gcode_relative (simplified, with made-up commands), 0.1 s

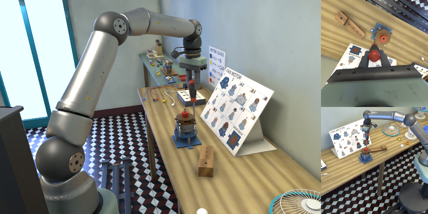R 592 -261 275, 0 -1 -100, 60 80 0, 31. Base. Camera -439 -409 610, 89 25 -38, 25 -97 -7

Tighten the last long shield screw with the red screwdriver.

G91 G1 X-0.3 Y-0.2 Z0.0 A0.0 B0.2 C-5.6 S21.6
